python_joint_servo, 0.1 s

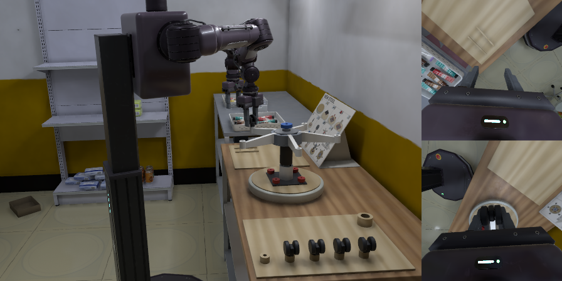R joints 93 -14 -114 65 -71 12 62, 464 115 240, 1 -4 -100, 95 31 0, 37. L joints 103 56 -126 79 -67 12 -135, 520 419 252, 0 0 -100, -93 -37 0, 59. Torso joints 851. Base. Camera -298 -1377 693, 34 89 -30, 93 -37 -3
right.servo_j([1.626, -0.253, -1.982, 1.128, -1.235, 0.204, 1.085])
right.gripper.move(0.037)
left.servo_j([1.806, 0.971, -2.203, 1.373, -1.162, 0.208, -2.356])
left.gripper.move(0.059)
torso.move(0.851)
base.move(0.000, 0.000, 0.000)

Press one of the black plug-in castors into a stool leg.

right.servo_j([1.641, -0.207, -1.962, 1.196, -1.231, 0.196, 1.078])
right.gripper.move(0.027)
left.servo_j([1.807, 0.972, -2.202, 1.375, -1.162, 0.207, -2.355])
